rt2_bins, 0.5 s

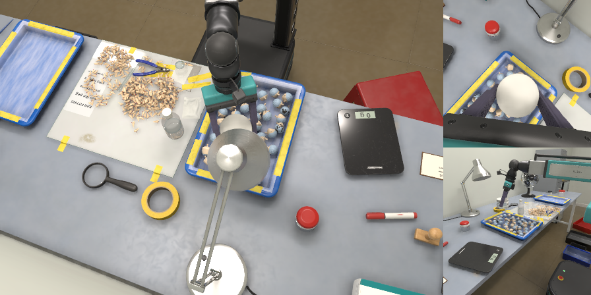R 686 242 161, 28 18 -94, 54 -84 0, 89. Camera 1087 420 1078, -35 -20 -92, -34 94 -8

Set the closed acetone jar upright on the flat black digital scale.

0 81 215 125 128 128 165 97
